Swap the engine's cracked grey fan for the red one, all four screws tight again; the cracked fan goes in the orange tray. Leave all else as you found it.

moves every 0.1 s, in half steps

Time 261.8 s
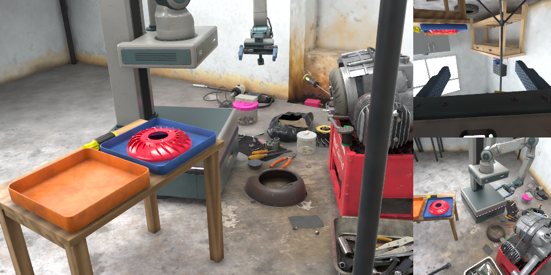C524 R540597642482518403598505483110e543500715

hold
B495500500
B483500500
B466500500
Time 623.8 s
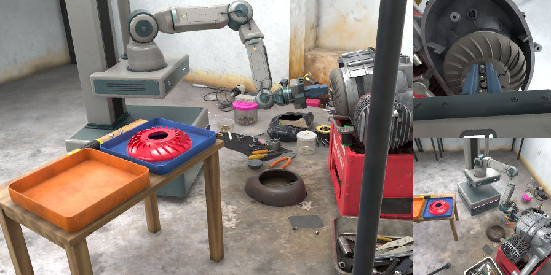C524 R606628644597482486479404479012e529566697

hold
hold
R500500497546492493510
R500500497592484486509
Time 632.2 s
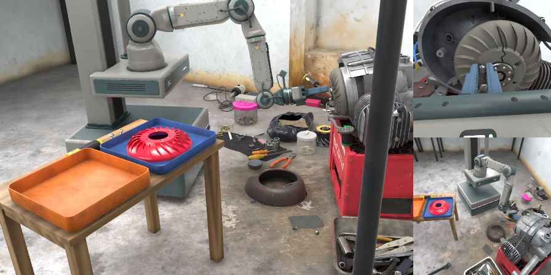C524 R606628643597481486479452415013e529558679

R500500500390520518500
R501500498404518516500e498532574
R501500498425514512500
R501500498454508507500
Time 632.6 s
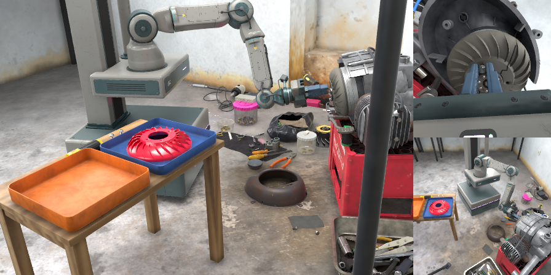C524 R606628643597482486478410462013e529564693

hold
hold
hold
R498500499546492493510
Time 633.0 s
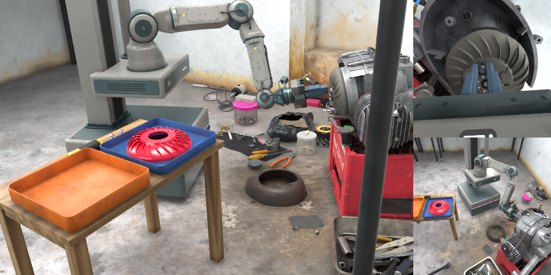C524 R606628643597482486478409465013e529565695

R498500499589486486508
R498500499615480483500
R500500503616478481500
R499500502616478481500
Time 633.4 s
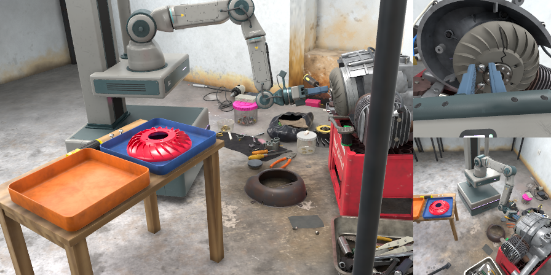C524 R606629643597481485479463409021e529558681

R500500503615478483500
R500500500615478483500
R500500500613478482500
R500500500613478482500
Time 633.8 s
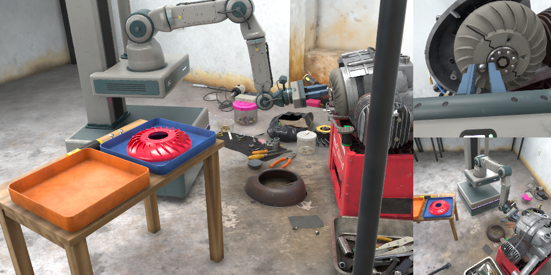C524 R606629643597481485494541409021e527555665

R500498500612478483500
R500500500613478484500e480498428
R500500500613478484500
R500502500612478483500
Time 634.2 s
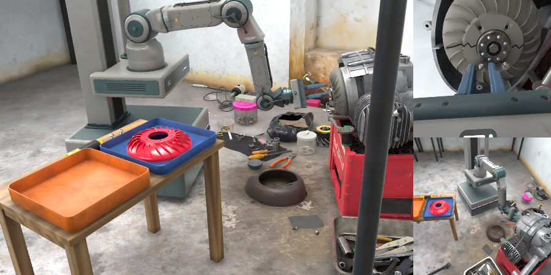C524 R606629643597482485512593466021e524554650

R500500497613480482500
R500500497613478482500
R501498498612478483500
R501500498597480486500e470520444
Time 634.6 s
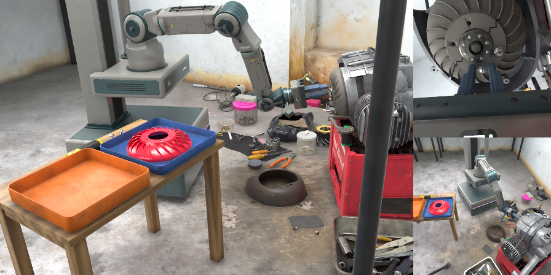C524 R606629642597482485523588543021e517558635

R500500500574486489500
R500500500543492493500
hold
R500498500503498500500
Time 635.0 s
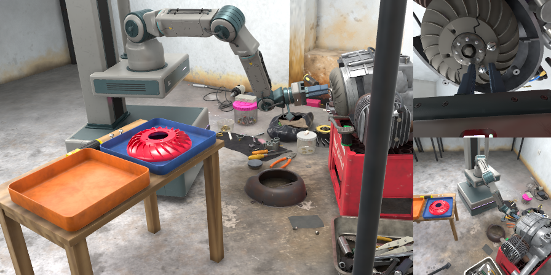C524 R606629642597482485523572565021e514561629

R500500500
hold
R500500500475504503488
R500500500431512510500
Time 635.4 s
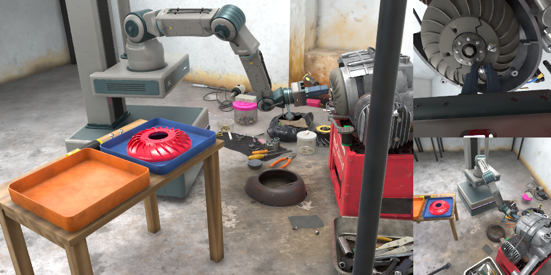C524 R606629642597482486523579557012e514561630

R500500500398518514500e533474561
R500500500387522516500
R500500500385522517496
R500500500384522519500
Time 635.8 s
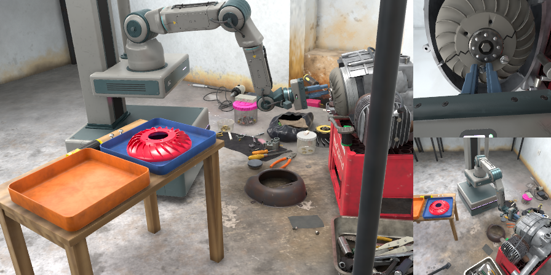C524 R606629642597482486516597481012e521556643

R502500501384520519500e530486582
R502502501384520519500
R502502501384520519500
R500502500384522519500
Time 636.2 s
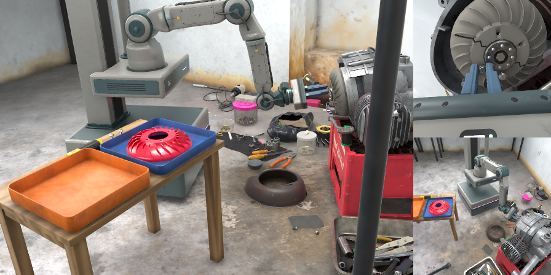C524 R606628643597482486498554416012e526554658

R500502500384522519500
R500502500384520519500
R500502500384520519500
R500502500385520517500
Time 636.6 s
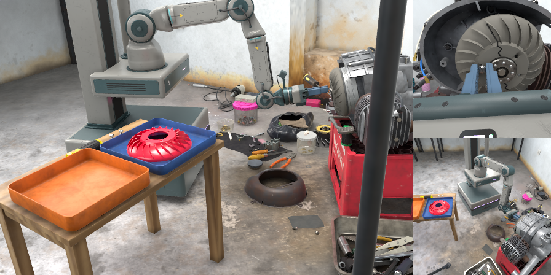C524 R606628643597482486482476405012e529556674

R500502500385520517500
R500500500384520519500
R500500500384522519500
R501500498385522517500
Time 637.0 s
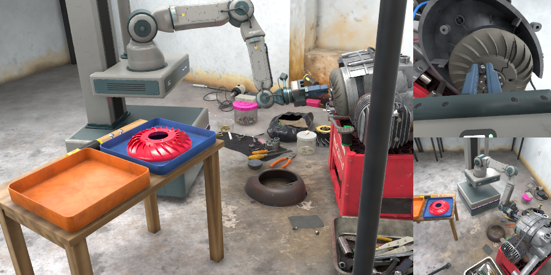C524 R606628643597482487478413455012e529562690

R501500498385522517500e493548578
R501498498385522517500
R501498498385522517500
R501498498385520517500
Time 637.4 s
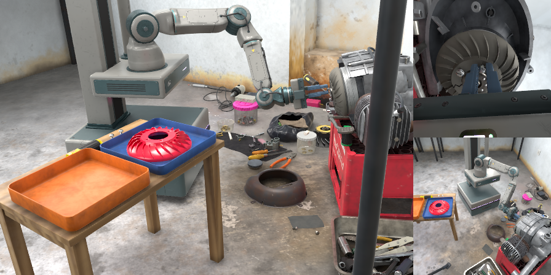C524 R606628644597482486488407534012e527572705

R501498498385520517500
R501496498385522517500
R500496500394520516500
R500496500409516513500
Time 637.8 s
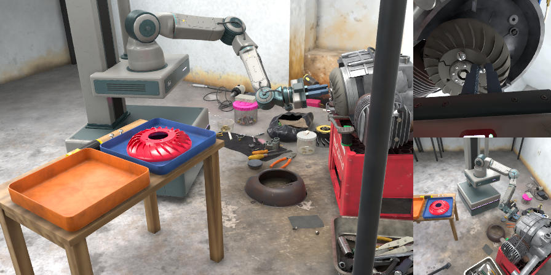C524 R606628644598483486505456590012e522584716

R498496499438510508500
R494496501470506502500
R492496501
R488498503
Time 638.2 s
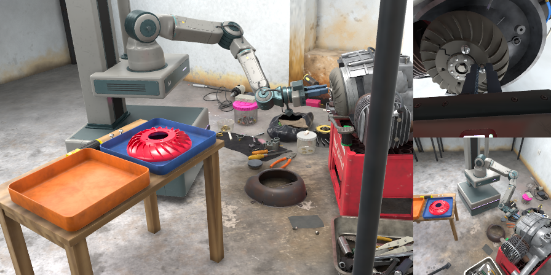C524 R605628644597482486510476597012e519589719

hold
hold
hold
hold
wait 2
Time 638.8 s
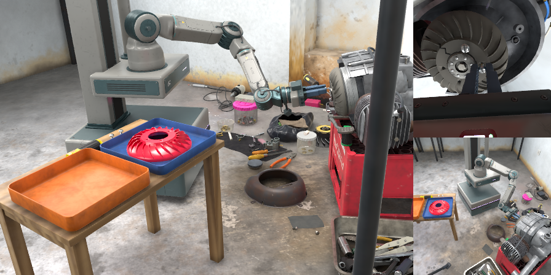C524 R604628644597482486509475596012e519589720

R472506504504500501500
R442510503512502501500
R410508496534506509500
R391504484559512515500
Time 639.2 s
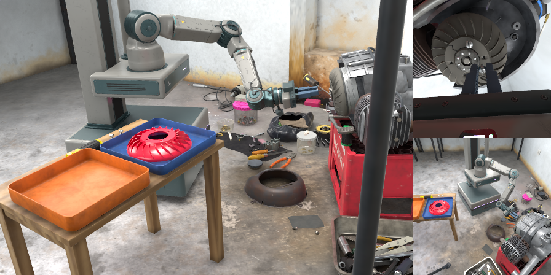C524 R594630644597486483512466593012e518587723

R381498474579520519500
R383500465586528519500
R391496458588536520500
R397494453586542519500
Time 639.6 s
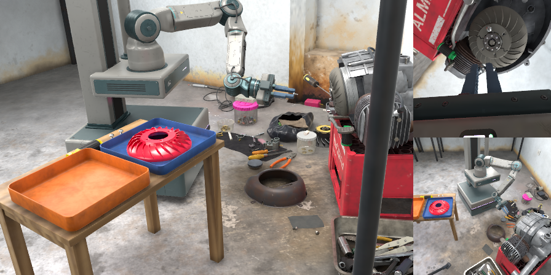C524 R572630637593514465533425558012e521562722

R401488448586548516500
R400486443583552514500
R399480437577558512500
R396476432574564509500
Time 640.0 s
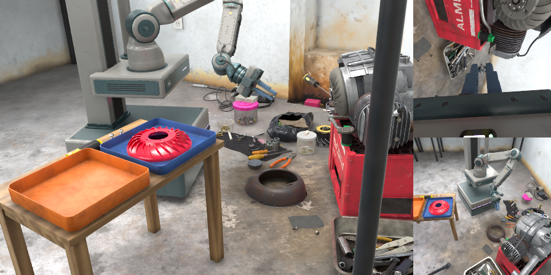C524 R552627625575546453550413495012e519529705

R392470427569570506500
R389466421563574503500
R389464419556576500500
R386464419551578496500
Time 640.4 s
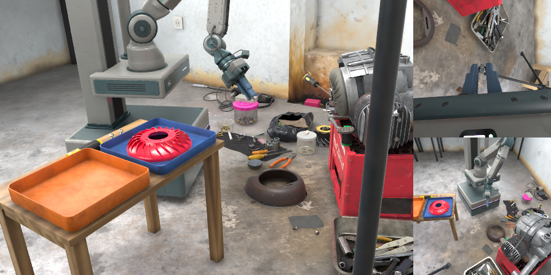C524 R531621610549570448534430438012e503501681

R383464419545578494500
R385462423541576493500
R384464428537572491500
R388468433533570490500
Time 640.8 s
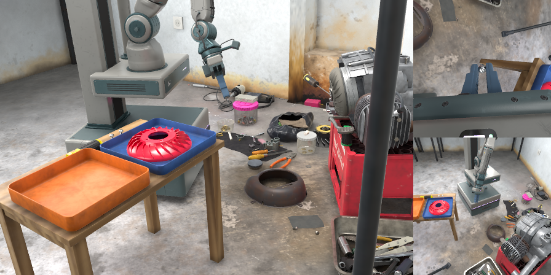C524 R508614594526583451490452413012e481487663

R393474442529564489500
R404476451525558491500
R403480455523556490500
R401482458523556490500
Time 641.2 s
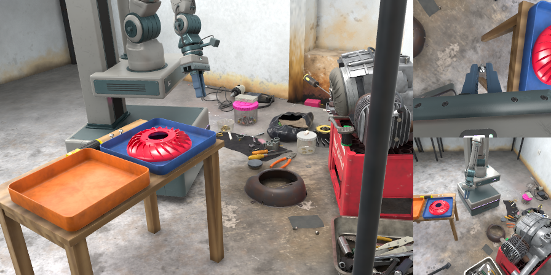C524 R487609583513590459451471418012e462481651

R395486459526558490500e421492461
R386488457529560489500e430498463
R375492459530564488500e441504462
R369496459531566489500e449512458
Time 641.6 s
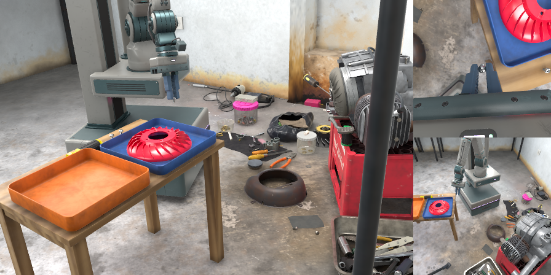C524 R464607575506596474419489442012e447481643

R369500459533564493500
R378510458531558496500
R389522460527552501500
R418542469520542503500
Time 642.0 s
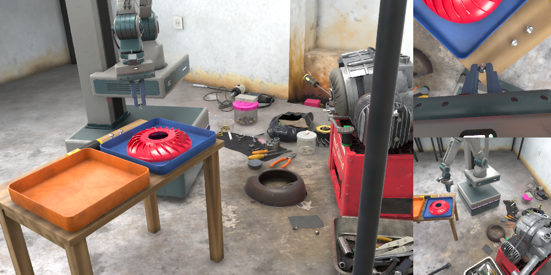C524 R440609566503600493402502479012e441486632

R448558480514532505500
R479562491506518505500
R495554496503506502500
R500534500
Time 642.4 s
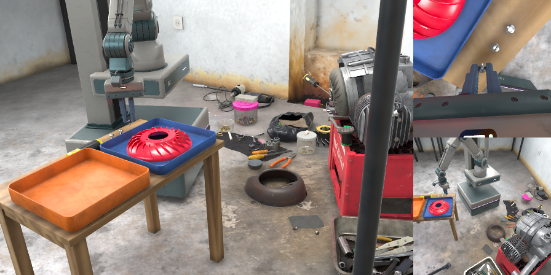C524 R433620564500600500400500494012e441494621

hold
hold
hold
R500500500
R500504500
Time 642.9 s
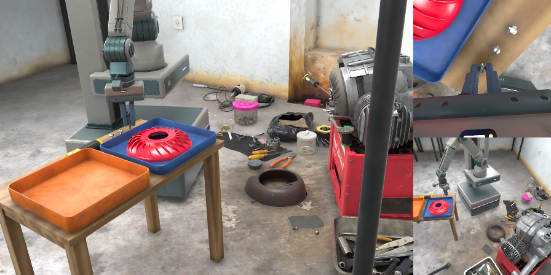C524 R433622564500600500400500494012e441495620

R500508500
R500510500
R500510500
R500510500
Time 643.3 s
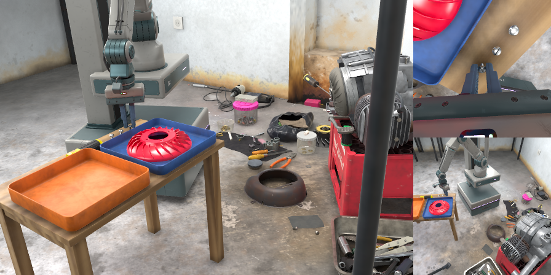C524 R433624564500600500400500494012e441496619

R500510500
R500500500
hold
hold
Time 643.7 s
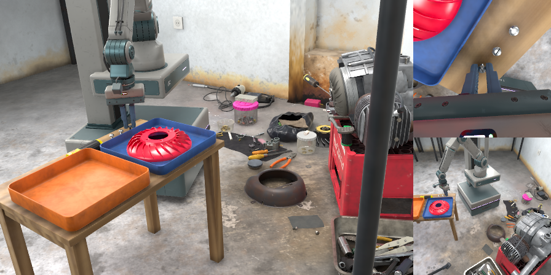C524 R433624564500600500400500494012e441496619

hold
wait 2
R500500500500500500511
hold
hold
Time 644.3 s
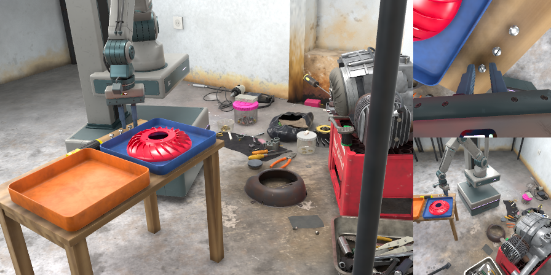C524 R433624564500600500400500494023e441496618

hold
R500496500
R500490500
R500482500
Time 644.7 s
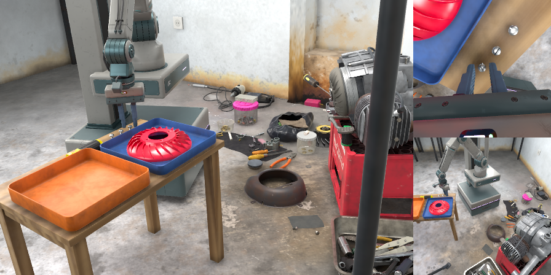C524 R433623564500600500400500494023e441496619

R500472500
R500468500
R500466500
R500472500
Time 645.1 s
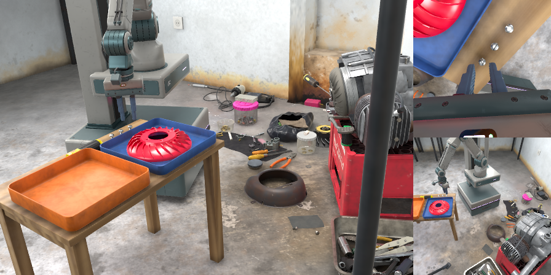C524 R433616564500600500400500494023e441493623

R500484500
hold
hold
R502472501498504499500
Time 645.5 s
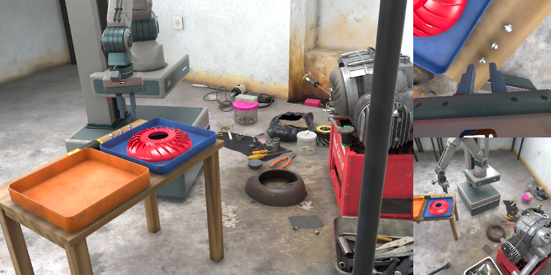C524 R433615564500600500400500494023e441492624

R509448505497512498500
R541438522493532489500
R579456541490554480500
R609474555492572468500
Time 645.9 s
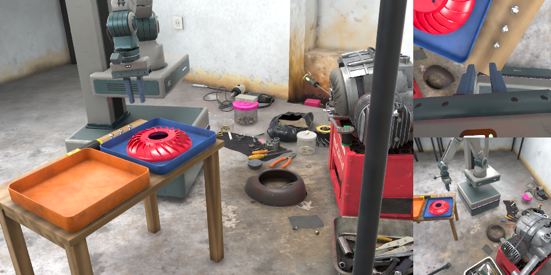C524 R443604569509599493403510520023e442485634

R623494557498580460500
R625508554510580455500
R624516549519578449500
R624522543530576448500
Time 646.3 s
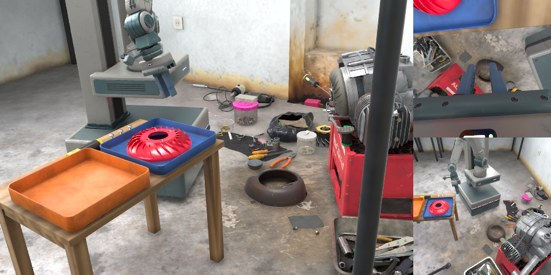C524 R468606580535593489435533569023e443481641

R625524541539574447500
R625528541548570448500
R622530542554566450500
R622534542560562453500e507546429
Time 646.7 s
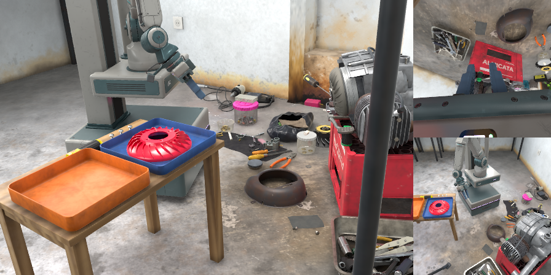C524 R492612589561579495486517598023e444486633

R622536542563560455500e510556422
R621538543566556458500e517566417
R618538546570554458500
R616538547575552459500
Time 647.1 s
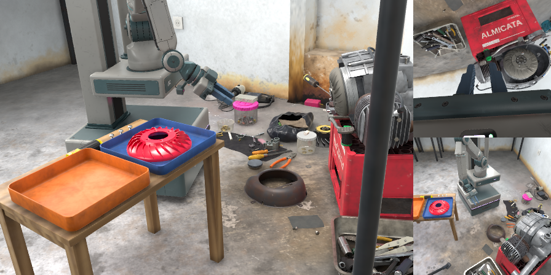C524 R516620598580560501523469592023e447498617

R613538550578548462500
R610538550579544463500
R606538552581542464500e526622424
R602536554581540464500e521636428
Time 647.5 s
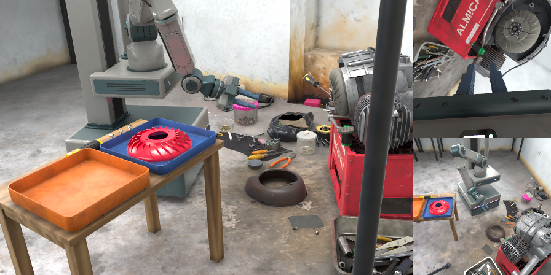C524 R538628609592538501532421551023e454519602

R598536556584538464500e525650436
R594534558585534462500e525660446
R590534560585530462500e522672459
R587530560586526461500
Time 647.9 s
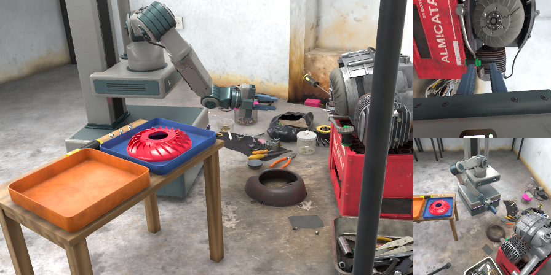C524 R557635622599516495515402491023e458549591

R586530562586522461500
R588528563588518459500
R591526563588512459500
R597520555582506460500
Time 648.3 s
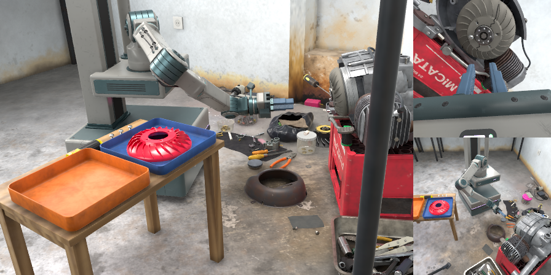C524 R574640635599495487487424436023e464585593

R598516543574500464500e571604558
R594508525558494471500e591536553
R585498511539492479500e582504544
R570492498519496489500
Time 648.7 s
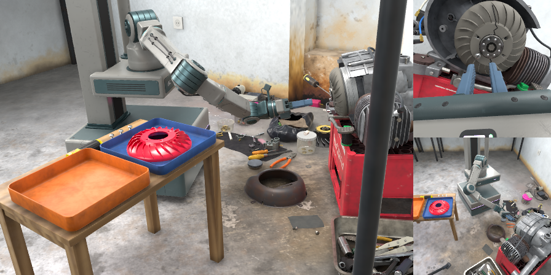C524 R591641640597483486479453414023e479597603

R552492495
R529496495500500500500
R512498497
hold
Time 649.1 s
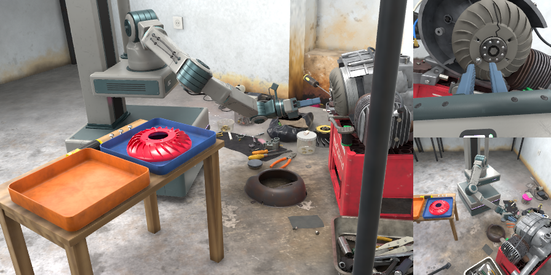C524 R598640639597482486479456413023e484598606

hold
hold
R516502502500500500497
R535504504
R540502503
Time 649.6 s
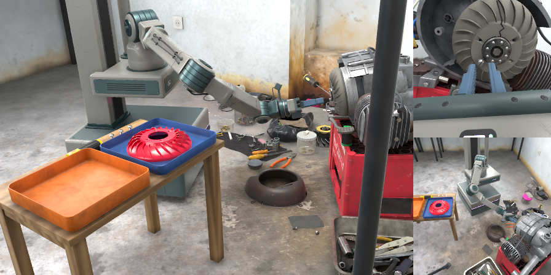C524 R602641639597482486479456413020e486598607

R533496500
R522494497
R517496498
R510498497
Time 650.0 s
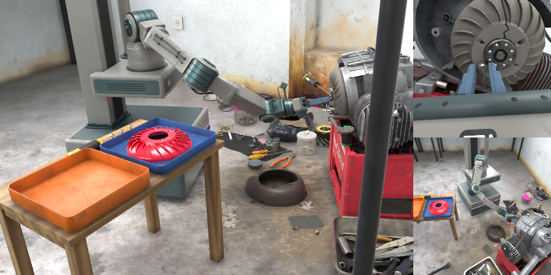C524 R607640639597482486479456413020e489598610

hold
R501500498
hold
hold
hold
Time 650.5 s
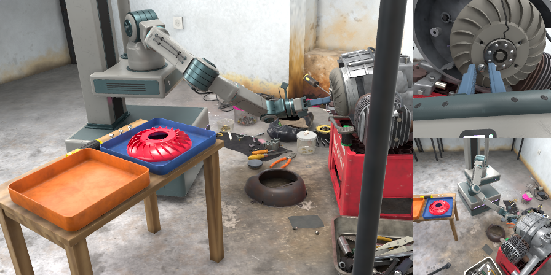C524 R607640639597482486479456413020e489598610

R500500500457508507489
R502498501413516514500e532456507
R502498501390522518500
R502498501388522517497
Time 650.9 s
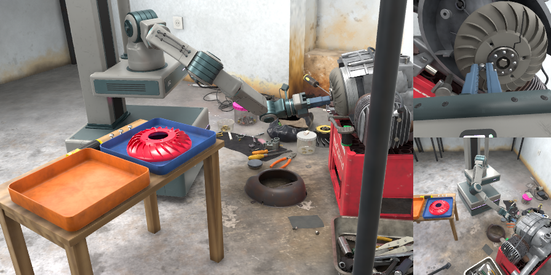C524 R607640639597482486477420444012e494592611

R502498501388522517497e543448523
R502498501388522517497
R502498501388522517497
R502498501388522517497
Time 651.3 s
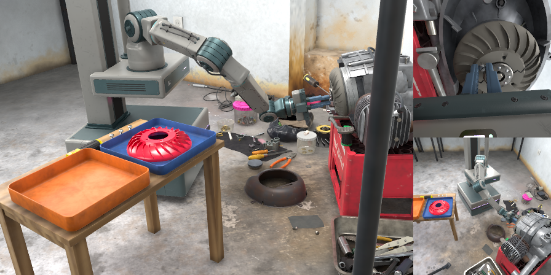C524 R607640639597482486485403520012e502582616

R502498501385522517497e543456539
R502498501385522517497
R502498501388522517497
R502498501388522517505e527478531
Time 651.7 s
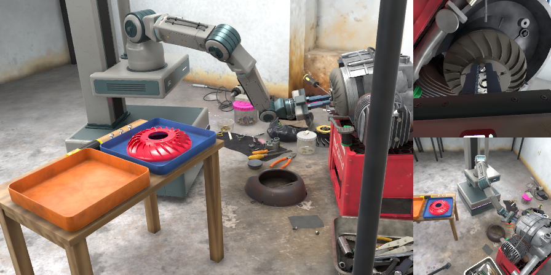C524 R607639639597482486500438578012e510574624

R502498501388522517500e512490514
R503498500387522516500e504496505
R503498500388522517500e502500501
R503496500388522517500e502498501
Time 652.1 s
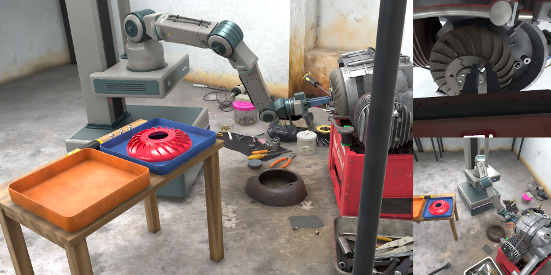C524 R607639639597482486518521596012e512573626

R501496498388524517500e502498501
R502496497389522515500e504496505
R502496497403520514500e500500500
R502496497424516510500
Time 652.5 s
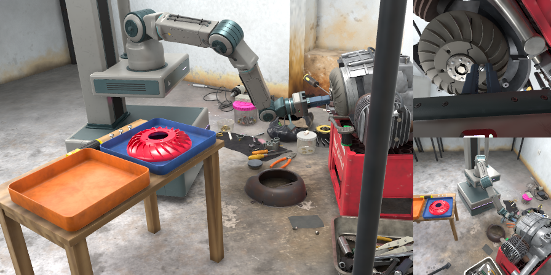C524 R607639639598483486522582553011e512572626

R502494497455510506500e505496506
hold
hold
R502494497500500497500
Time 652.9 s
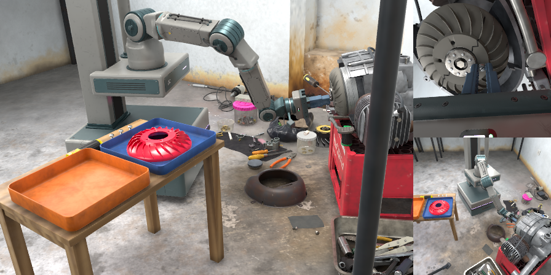C524 R607639639598483486521591535011e512571627

hold
hold
R501498496545492492510
R498500496588484485500
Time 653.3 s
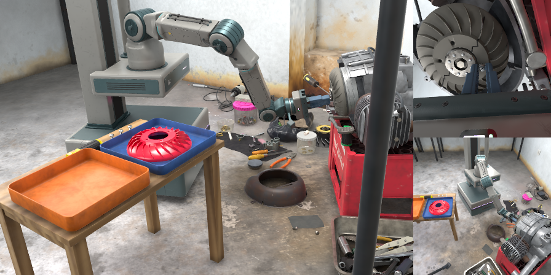C524 R607639639598482487522588542017e512572626

R498500496613480482500
R499502502613478482500
R499500502612478483500
R497500500612476483500
